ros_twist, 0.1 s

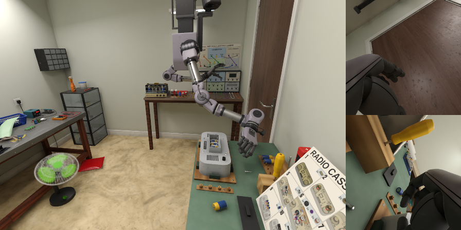R 322 -676 96, -54 -22 -81, 7 -97 22, 6, tips 15 32 108, 22 62 110, 5 43 74, -11 40 66, -27 37 60. L 311 270 381, 98 -14 -16, -17 -4 -98, 96, tips 15 12 123, 26 -105 124, 5 -106 125, -16 -106 122, -40 -102 103. Base. Camera 132 -1438 590, -17 92 -35, 99 16 -4

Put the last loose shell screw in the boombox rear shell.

right_twist: {linear: {x: 0.034, y: -0.004, z: -0.053}, angular: {x: 0.23, y: -0.64, z: -0.12}}
right_gripper: {position: 0.006}
right_thumb: {thumb_x: 0.000, thumb_y: 0.000, thumb_z: 0.000}
right_index: {index_x: 0.000, index_y: 0.000, index_z: 0.000}
right_middle: {middle_x: 0.000, middle_y: 0.000, middle_z: 0.000}
right_ring: {ring_x: 0.000, ring_y: 0.000, ring_z: 0.000}
right_little: {little_x: 0.000, little_y: 0.000, little_z: 0.000}
left_twist: {linear: {x: 0.000, y: 0.000, z: 0.000}, angular: {x: 0.00, y: 0.00, z: 0.00}}
left_gripper: {position: 0.096}
left_thumb: {thumb_x: 0.000, thumb_y: 0.000, thumb_z: 0.000}
left_index: {index_x: 0.000, index_y: 0.000, index_z: 0.000}
left_middle: {middle_x: 0.000, middle_y: 0.000, middle_z: 0.000}
left_ring: {ring_x: 0.000, ring_y: 0.000, ring_z: 0.000}
left_little: {little_x: 0.000, little_y: 0.000, little_z: 0.000}
cmd_vel: {linear: {x: 0.000, y: 0.000}, angular: {z: 0.00}}
